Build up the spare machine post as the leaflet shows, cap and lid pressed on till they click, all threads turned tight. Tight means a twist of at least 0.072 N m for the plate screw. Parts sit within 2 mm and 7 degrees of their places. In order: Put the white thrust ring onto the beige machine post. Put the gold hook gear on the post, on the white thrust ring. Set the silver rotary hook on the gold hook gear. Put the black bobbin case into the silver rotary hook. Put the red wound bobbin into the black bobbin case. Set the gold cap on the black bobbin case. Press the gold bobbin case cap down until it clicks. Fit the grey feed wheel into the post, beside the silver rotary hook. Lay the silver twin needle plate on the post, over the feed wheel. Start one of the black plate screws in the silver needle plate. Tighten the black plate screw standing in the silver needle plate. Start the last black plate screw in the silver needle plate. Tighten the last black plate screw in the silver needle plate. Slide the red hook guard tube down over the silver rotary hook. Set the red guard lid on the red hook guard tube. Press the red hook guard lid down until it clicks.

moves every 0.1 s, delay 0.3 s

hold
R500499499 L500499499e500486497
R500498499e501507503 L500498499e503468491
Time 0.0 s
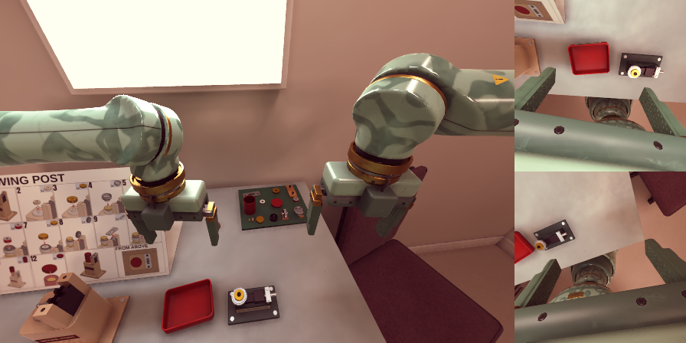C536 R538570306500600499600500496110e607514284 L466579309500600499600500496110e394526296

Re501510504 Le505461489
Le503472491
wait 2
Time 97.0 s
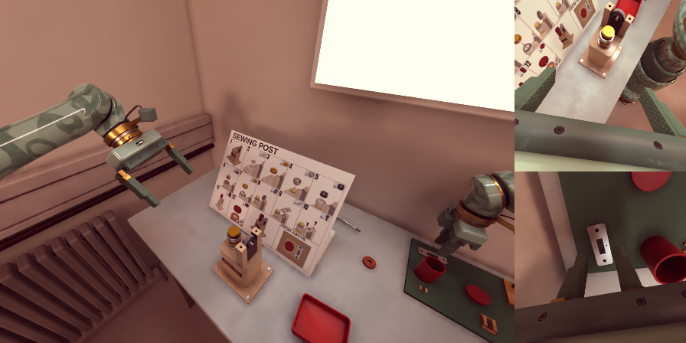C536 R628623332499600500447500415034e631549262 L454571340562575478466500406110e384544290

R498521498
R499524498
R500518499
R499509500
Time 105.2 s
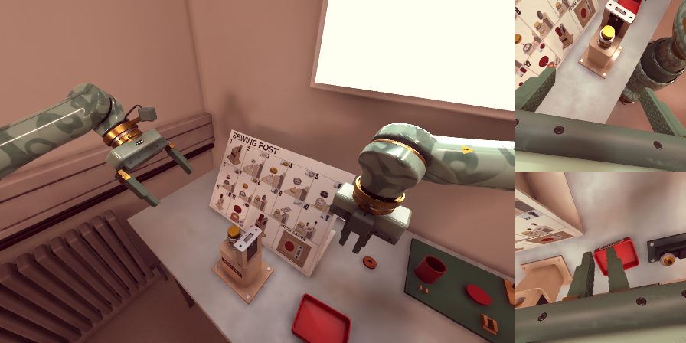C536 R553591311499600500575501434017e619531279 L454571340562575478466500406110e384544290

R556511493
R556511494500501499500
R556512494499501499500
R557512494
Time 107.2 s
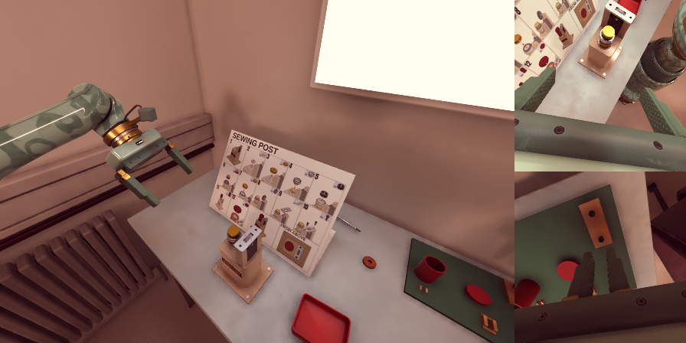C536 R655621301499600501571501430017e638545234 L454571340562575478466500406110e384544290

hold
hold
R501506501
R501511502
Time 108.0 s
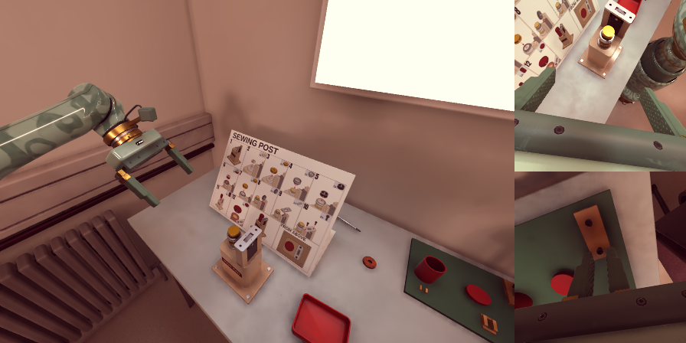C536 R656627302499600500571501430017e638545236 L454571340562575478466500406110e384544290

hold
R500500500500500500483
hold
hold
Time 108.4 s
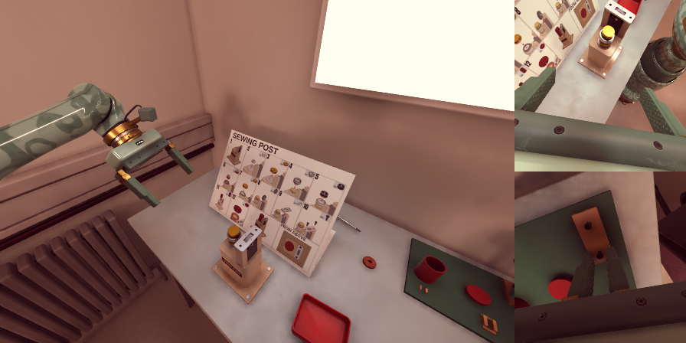C536 R656629302499600501571501430017e638545237 L454571340562575478466500406110e384544290

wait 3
R500484500
R498467500
R491455500
R482453501
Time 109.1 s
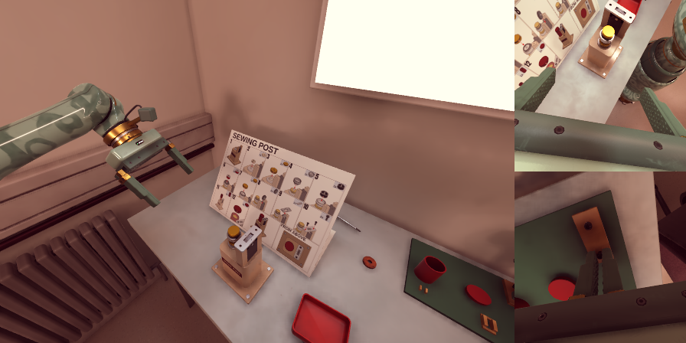C536 R656628302499600500571501430008e638545236 L454571340562575478466500406110e384544290

R470461502500495500500
R460472503500490501500
R451482503500488501500
R446486504500489501500
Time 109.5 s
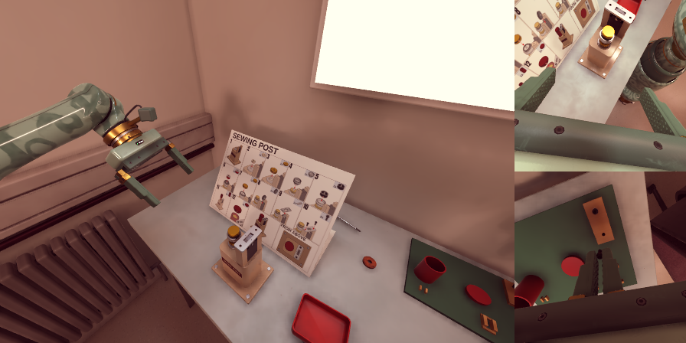C536 R651610302500600501572501430008e638544230 L454571340562575478466500406110e384544290

R444488504500489500500
R444489504500489500500
R443489504500489501500
R443489503500489501500e499494521
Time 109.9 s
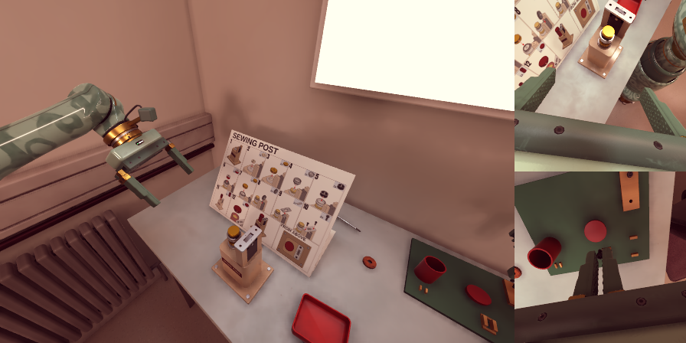C536 R631603304499600501582501443008e638543231 L454571340562575478466500406110e384544290

R443489503499489501500e497491526 Le499498499
R443489503500489501500e495489530
R444489504500489501500
R444489504500489501500
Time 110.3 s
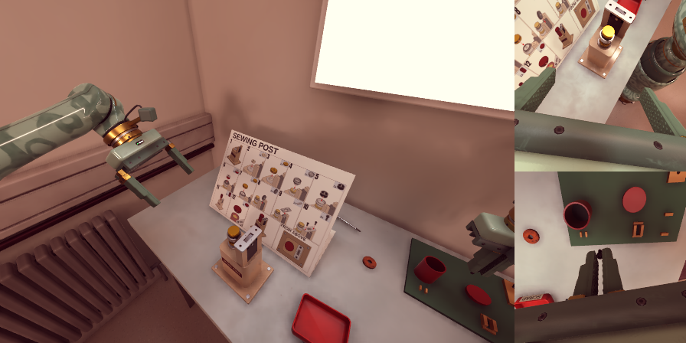C536 R608599305500600501590501457008e637541239 L454572340562575478466500406110e384544290

R443489503500489501500
R443489503500488501500
R443489503500488501500
R443489503500489501500
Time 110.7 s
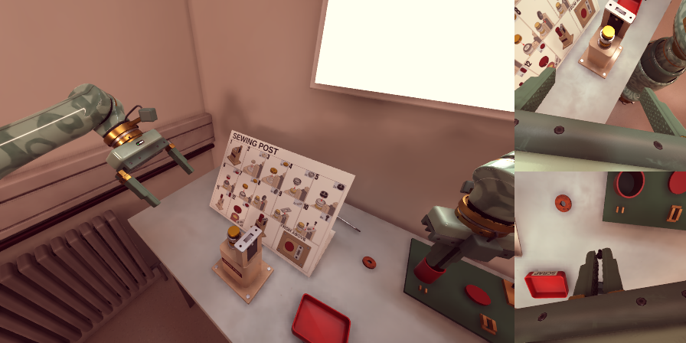C536 R585594307499600501596501471008e634537254 L454571340562575478466500406110e384544290

R443489503500489501500e470486545
R443488503500489501500
R443488503500489500500
R442489503500489501500
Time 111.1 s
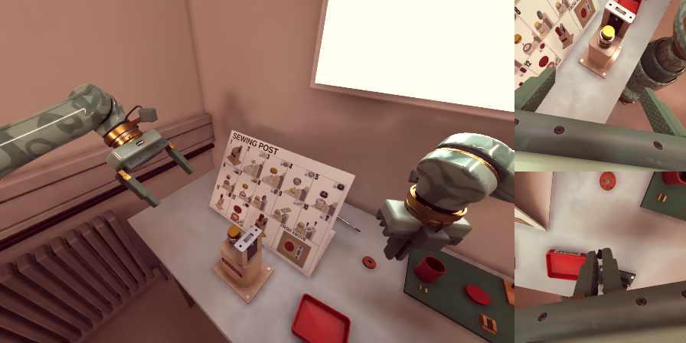C536 R562590308499600500599501487008e624532273 L454572340562575478466500406110e384544290

R442489503500489501500
R443489503500489501500
R444490504500488501500
R445491503500487501500
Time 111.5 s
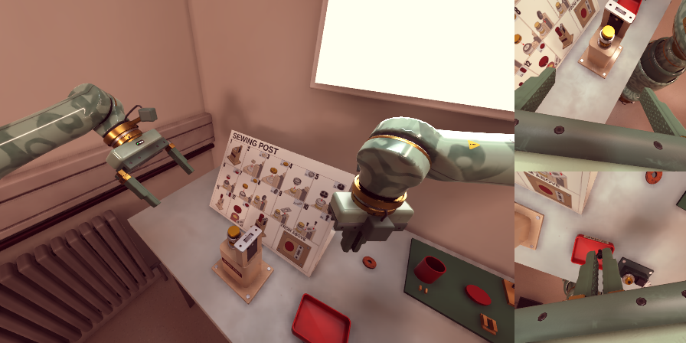C536 R539585309500600500600500502008e607527290 L454571340562575478466500406110e384544290

R444493503500488501500
R443495503500490500500
R443497503500491500500
R447500503501491501500
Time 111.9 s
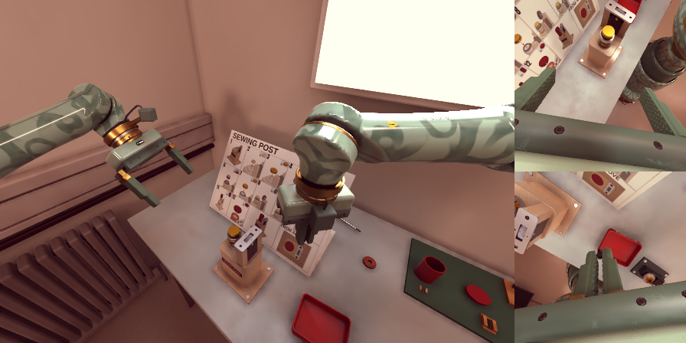C536 R517581311500600500598500520008e586523300 L454571340562575478466500406110e384544290

R461508502501492501500
R476514501500495501500
R489512500
hold
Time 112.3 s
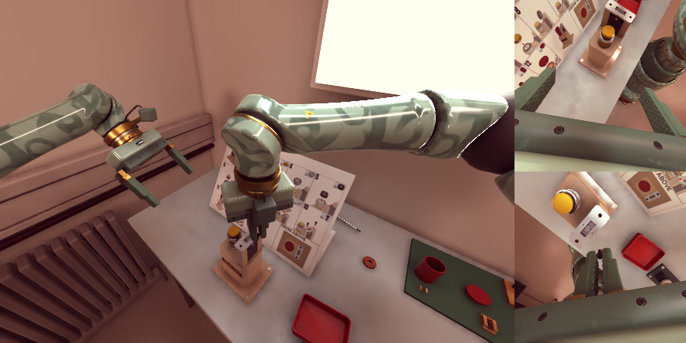C536 R495581312500600500595500532008e567523304 L454571340562575478466500406110e385544290

hold
hold
R500501500
R500503500
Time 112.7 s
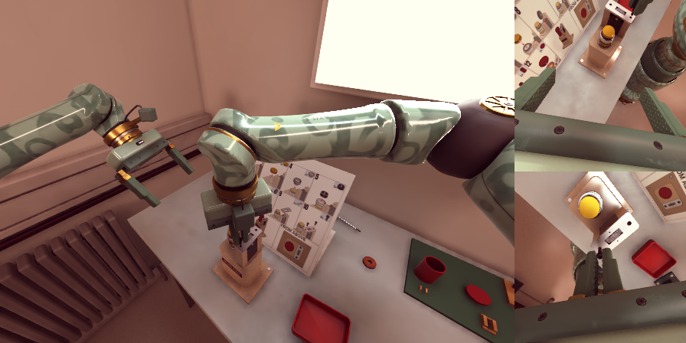C536 R491585312499600499594501535008e564525305 L454571340562575478466500406110e384544290

R500503500
R500502499
R500501499
hold
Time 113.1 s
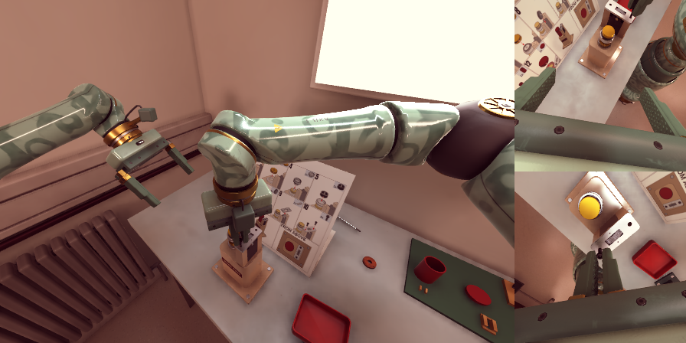C536 R491586312499600499594501535008e564525305 L454571340562575478466500406110e384544290

hold
R500502500
R500503500
R500503499
R500502499
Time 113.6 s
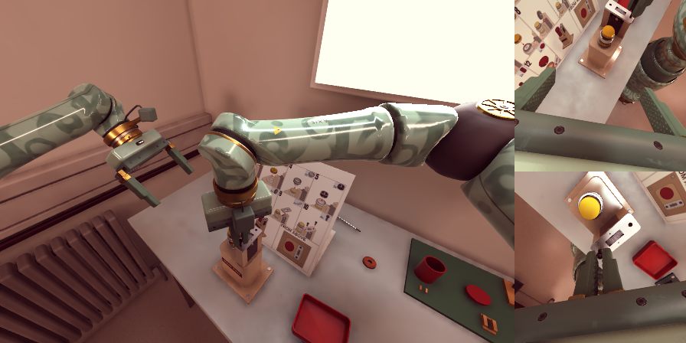C536 R491586312499600499594501535008e564526305 L454571340562575478466500406110e384544290

hold
hold
hold
R500501500
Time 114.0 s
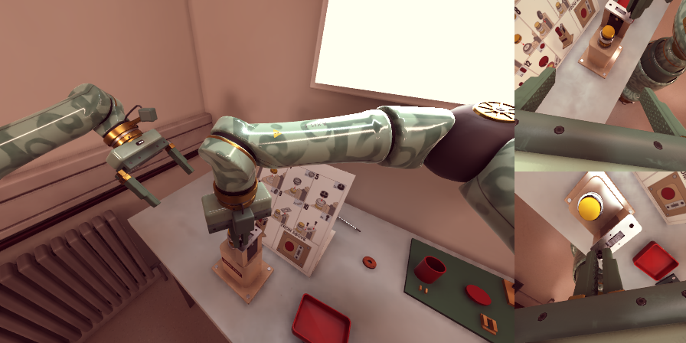C536 R491587312499600499594501535008e564526306 L454571340562575478466500406110e384544290

hold
R500502500
R500502499
R500503499
R500503499
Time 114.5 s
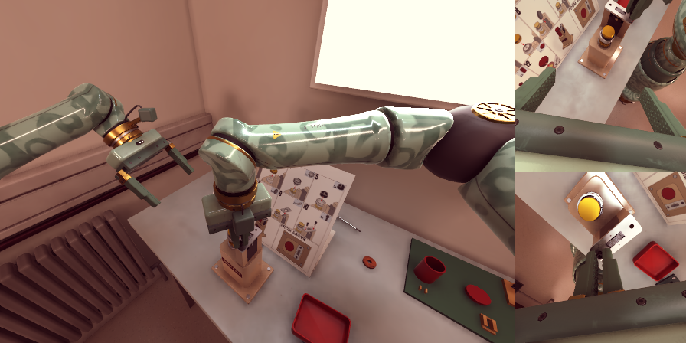C536 R491588312499600499594501535008e564527306 L454571340562575478466500406110e384544290

R500503499
R500503499
hold
R500503499500503500500e499505501
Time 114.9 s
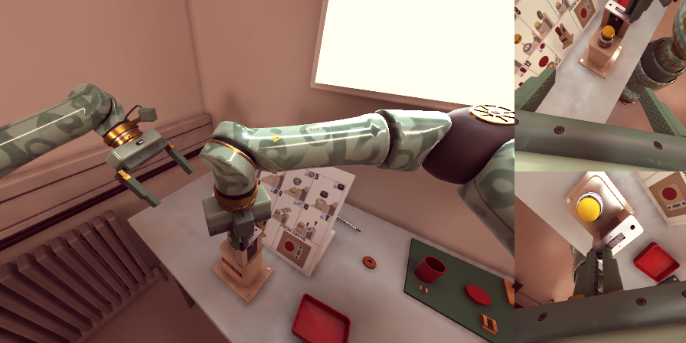C536 R491589312499600500594501535008e563527306 L454571340562575478466500406110e384544290

R500503499500522500500e499510502
R500503499500543500500
R500503499499555500500
R500503499499557500500
R500503499500557501500
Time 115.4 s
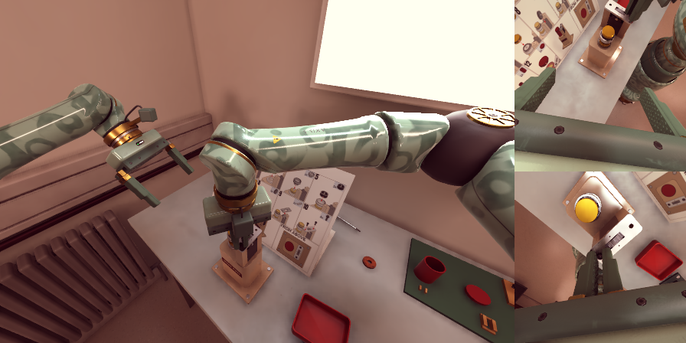C536 R491589312500600500599500515008e564529306 L454571340562575478466500406110e384544290

R500503499500557501500e500517502
R500503499500558501500
R500503499499558500500
R500503499499558500500
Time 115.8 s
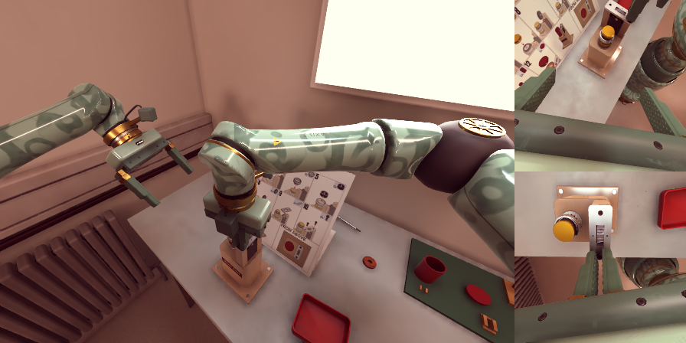C536 R491589312500600500580500439008e564534307 L454571340562575478466500406110e384544290

R500503499500557500500
R500503499500557501500e499518500
R500503499500557501500
R500503499500558500500
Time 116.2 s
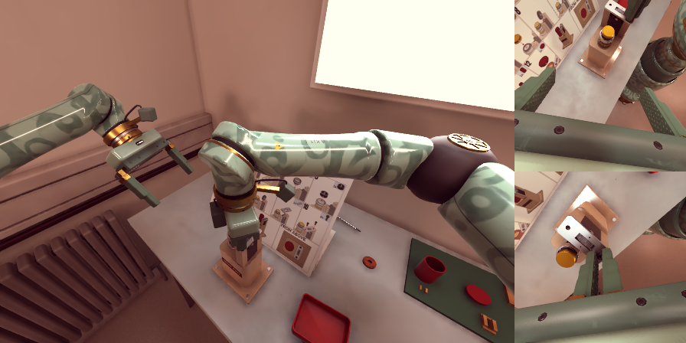C536 R491589312500600499510499401008e564539307 L454571340562575478466500406110e384544290

R500503499500558500500
R500503499500558500500e497520500
R500503499500557501500
R500503499499557501500e498513499
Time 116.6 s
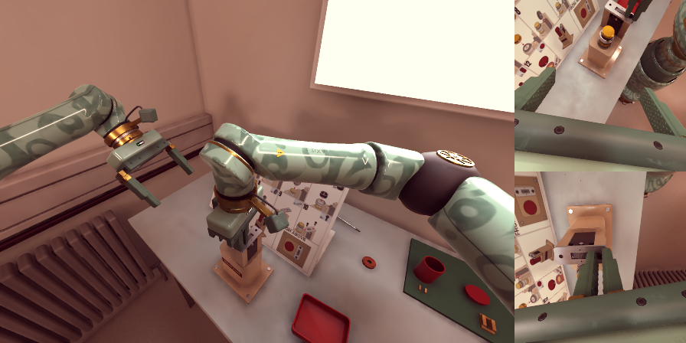C536 R491589313500600500435500424008e563545307 L454572340562575478466500406110e385544290

R500503499499558501500e500504499
R500503499500558500500e500501500
R500503499500557500500e500502500
R500503499499557500500e500502500
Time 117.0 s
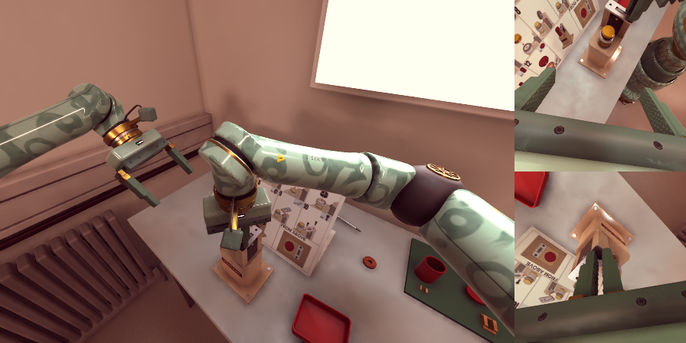C536 R491589312499600500401499485008e562549307 L454571340562575478466500406110e384544290

R500503499499558500500e500501500
R500503499500558500500
R500503499500557500500e500506499
R500503499500557500500e501502500
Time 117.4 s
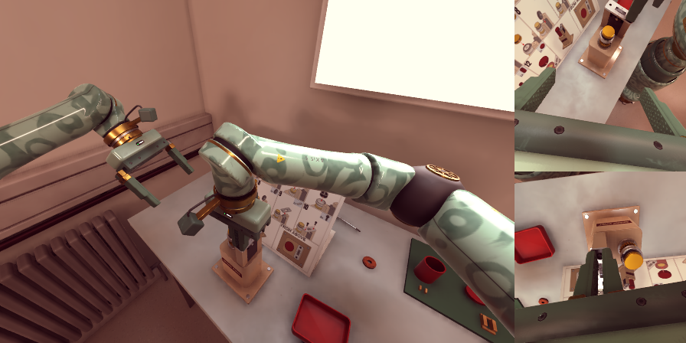C536 R491589312499600500428500569008e562549307 L454571340562575478466500406110e384544290

R500503499499557501500
R500503499499557500500
R500503499500554500500
R500503499500535500500
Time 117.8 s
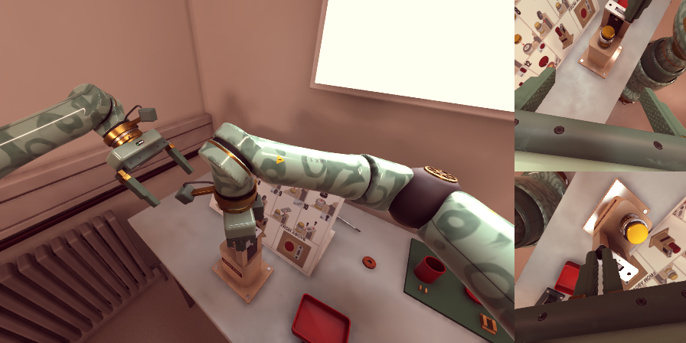C536 R491589312500600500501500600008e562550307 L454571340562575478466500406110e384544290

R500503499500514501500
hold
R500503499499501500500
hold
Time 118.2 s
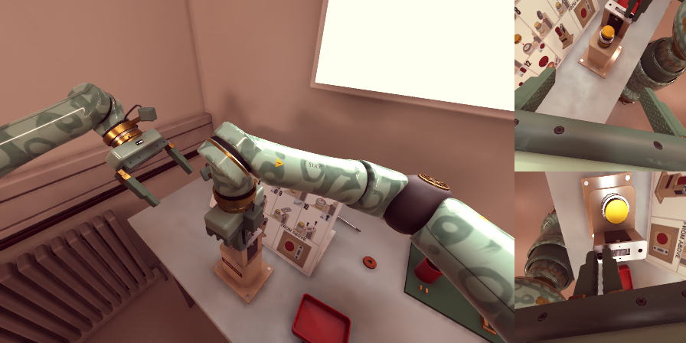C536 R491589312500600500558500582008e561554306 L454571340562575478466500406110e384544290

hold
R500503499500500500510
R500503499500500500507
hold
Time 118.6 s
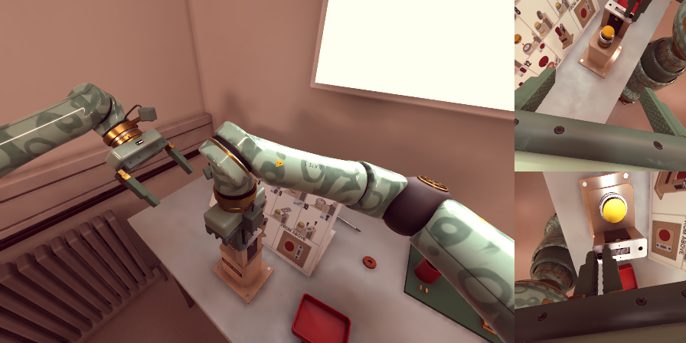C536 R491589312500600499559501581008e561554306 L454571340562575478466500406110e384544290

hold
R500499499500496500500
R500499499500478500500
R500499500500458500500
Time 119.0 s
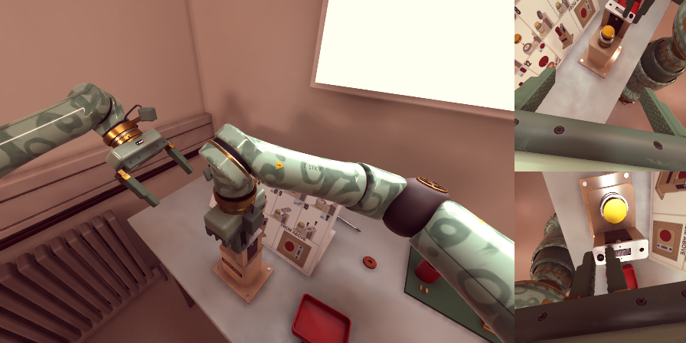C536 R491590312500600499559501581015e561554306 L454571340562575478466500406110e384544290

R500499500500447500500
R501500500500445500500
R501500499500445500500
R500499500500445500500
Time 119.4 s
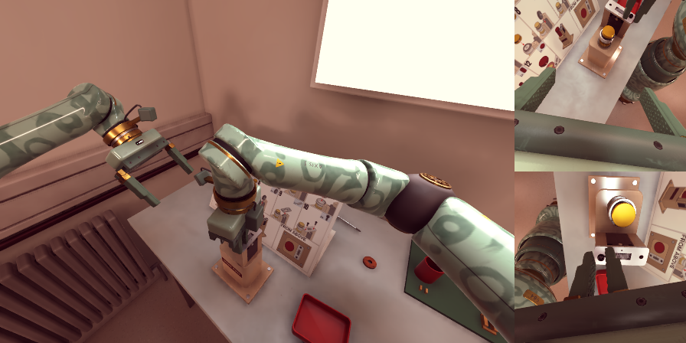C536 R491590312500600499523501597015e562550307 L454571340562575478466500406110e384544290

R500499500500445500500
R500499500500445500500
R500499499500445500500
R500499499500445500500e502489499
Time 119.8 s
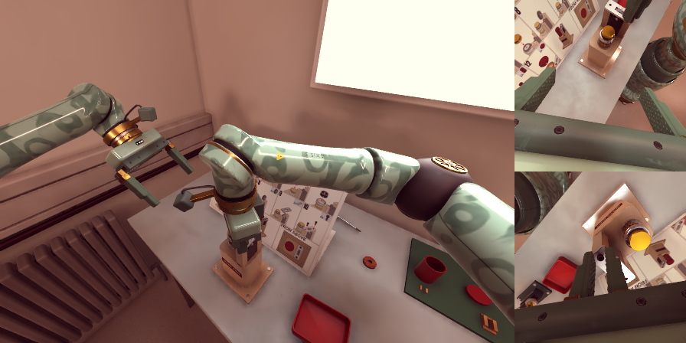C536 R491590312500600499447501585015e563543307 L454571340562575478466500406110e384544290

R500499499500445500500
R500500500500445500500
R500500500500445500500
R500499500500445500500
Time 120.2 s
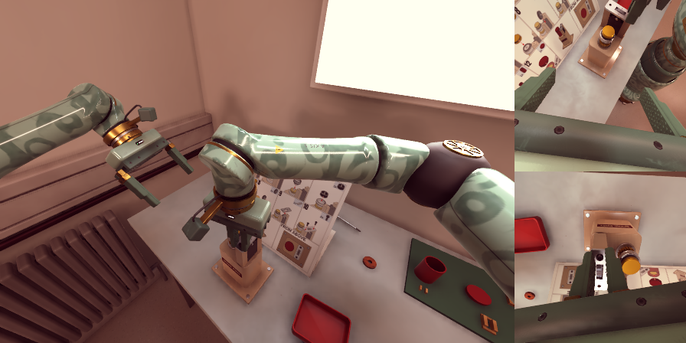C536 R491590312500600499402500522015e564538307 L454571340562575478466500406110e385544290

R500499499500445500500
R500499499500445500500e501492499
R500499499500445500500
R500499500500445500500
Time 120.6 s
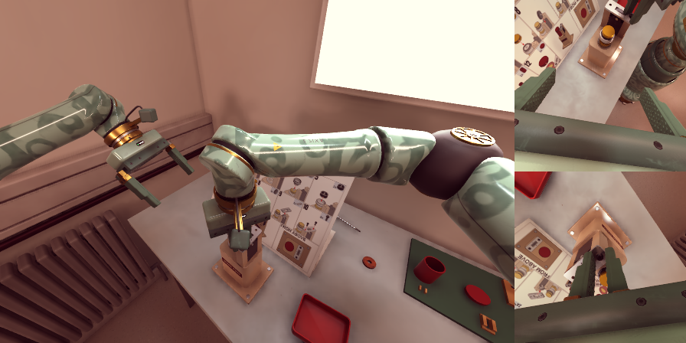C536 R491590312500600499416500446015e563533307 L454572340562575478466500406110e385544290

R501499499500445500500
R500500499500445500500
R500500500500445500500
R500499500500445500500
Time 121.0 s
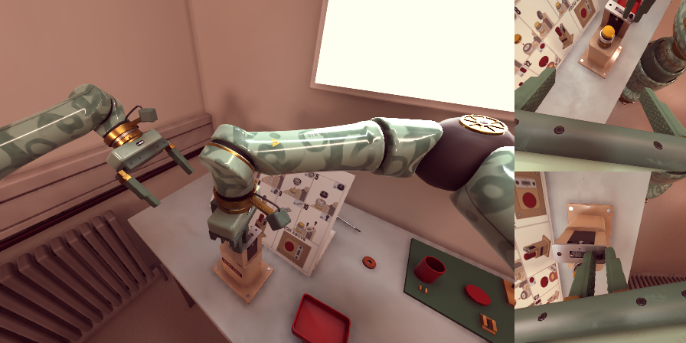C536 R491590312500600499479499402015e563529306 L454572340562575478466500406110e385544290

R500499499500445500500
R500499499500445500500e499495499
R500499500500445500500
R501500500500445500500
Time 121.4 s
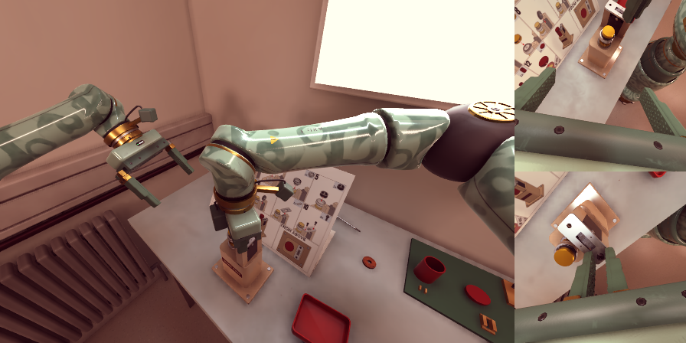C536 R491590312500600499555500416015e563525305 L454572340562575478466500406110e385544290

R501500499500445500500
R500499499500445500500
R500499499500445499500
R500500500500449500500
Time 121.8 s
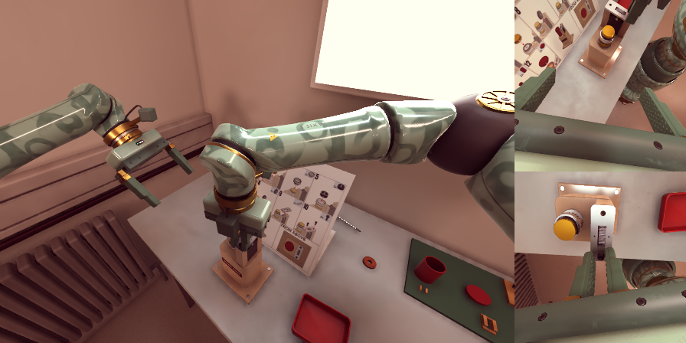C536 R491590312499600499598500480015e563522304 L454571340562575478466500406110e384544290

R500499500501467500500
R500499500500487500500
R500500499
R500500499500500500500
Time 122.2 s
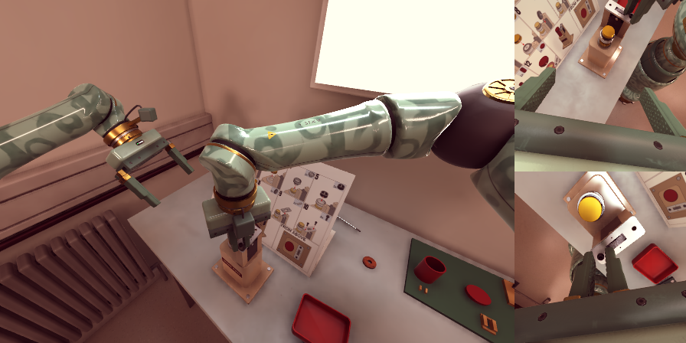C536 R491590312499600499586501551015e562520304 L454571340562575478466500406110e385544290

hold
R500499500500500500485
hold
R500500499
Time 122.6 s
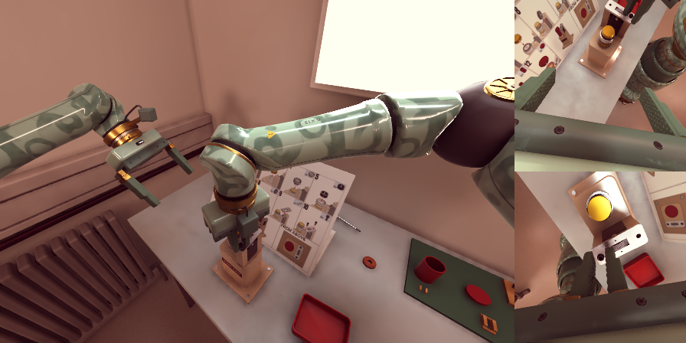C536 R491590312500600499583501556015e562520304 L454571340562575478466500406110e384544290

R500500499
R500500499500504500500
R500500499500522500500
R500500499500542500500e501507502
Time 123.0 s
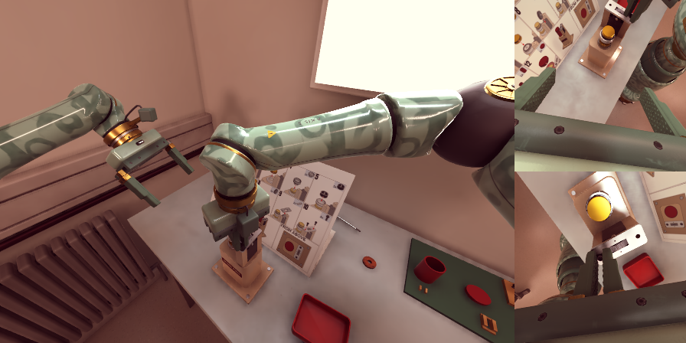C536 R491590312500600499583501555008e562520304 L454571340562575478466500406110e384544290

R500500499500553500500
R500500499500555501500
R500500499500555501500
R500500499500555500500
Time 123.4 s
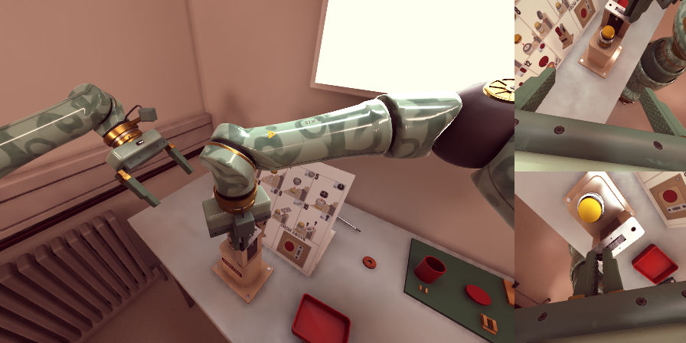C536 R491590312500600499598500519008e562521304 L454571340562575478466500406110e384544290

R500500499500555500500
R499500499500555501500
R499500499500555501500
R499500499500555501500e503511502
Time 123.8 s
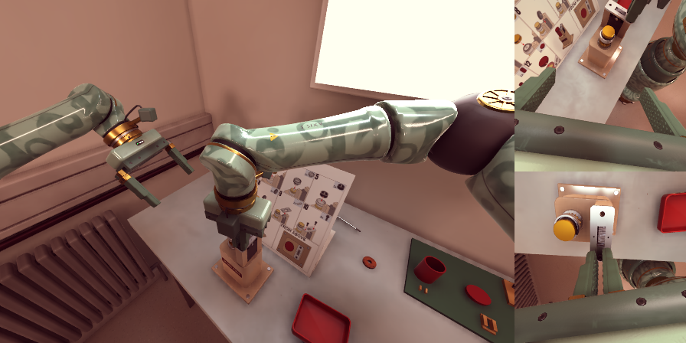C536 R491590312500600500583500444008e563524305 L454571340562575478466500406110e384544290

R499500499500555501500
R499500499500555501500
R499500499500555500500
R499500500500555500500
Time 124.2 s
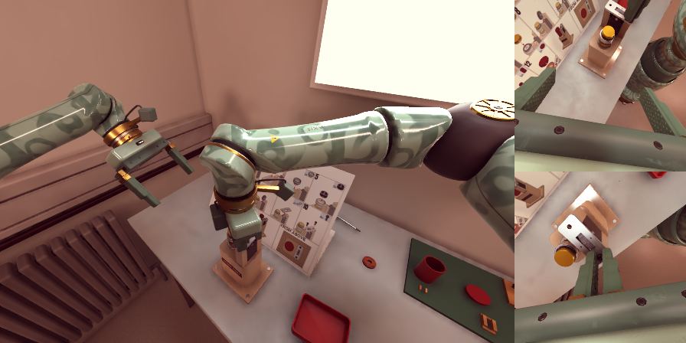C536 R491590312500600499518500402008e563528306 L454572340562575478466500406110e384544290

R499500500500555501500
R499500500500556501500
R499500500500556501500e501515502
R499500500500555500500
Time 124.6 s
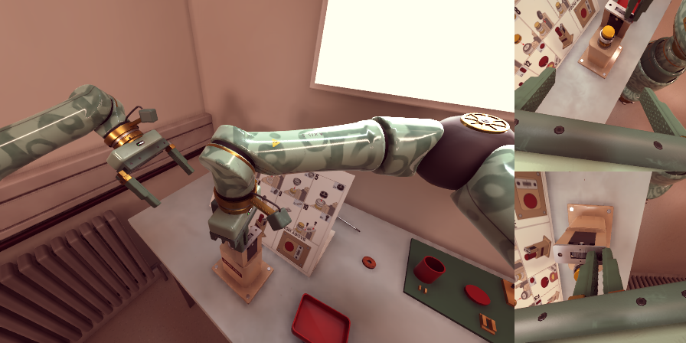C536 R491590312500600499443500418008e564531306 L454572340562575478466500406110e385544290

R499500500500555500500
R500500500501555500500
R500500500501555501500
R500500500500555501500
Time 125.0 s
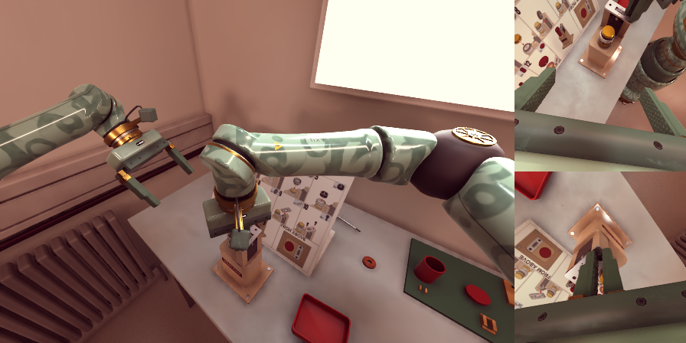C536 R491590312500600499402500483008e564536307 L454571340562575478466500406110e384544290

R500500500500555500500
R500500500500556500500
R500500500500555500500e498518500
R500500500500555501500
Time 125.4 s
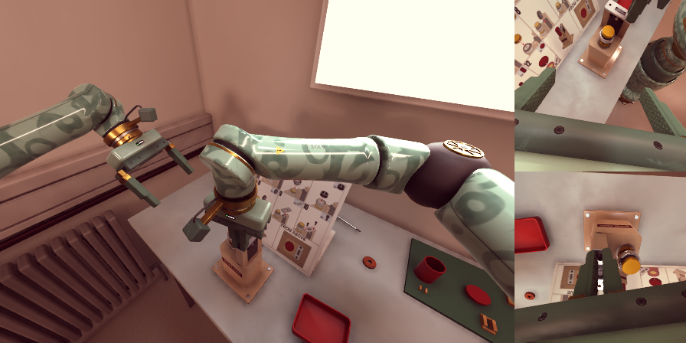C536 R491590312499600499418500558008e563541307 L454571340562575478466500406110e384544290

R500500499500555501500
R501500499500555500500
R501501499500555500500
R501501499500552500500
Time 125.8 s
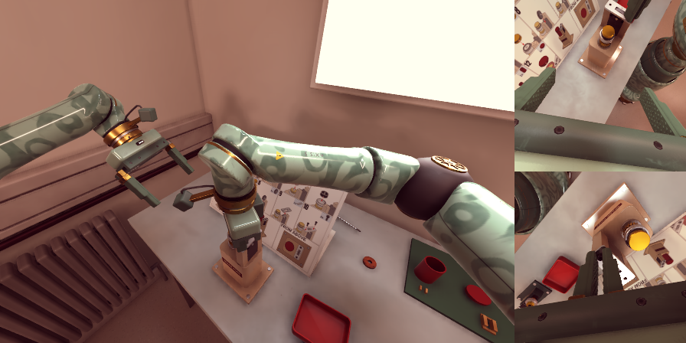C536 R491590312500600500484500599008e563548307 L454571340562575478466500406110e385544290

R501501499500533501500
R500501499499513500500
R500500499499502500500
hold
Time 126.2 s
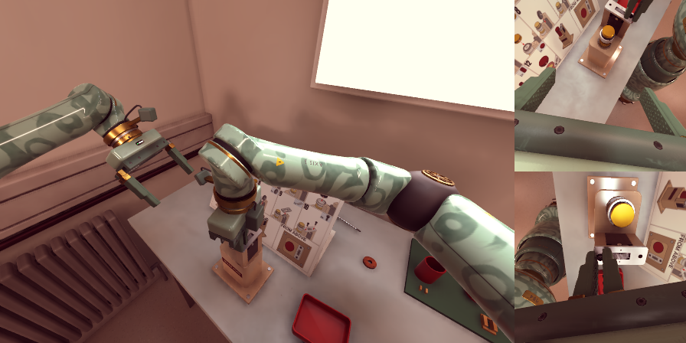C536 R491590312500600500555500584008e562553306 L454571340562575478466500406110e385544290

R501500499500499500510
R501500499500499500507
R500500499500496500500
R500500499500478500500
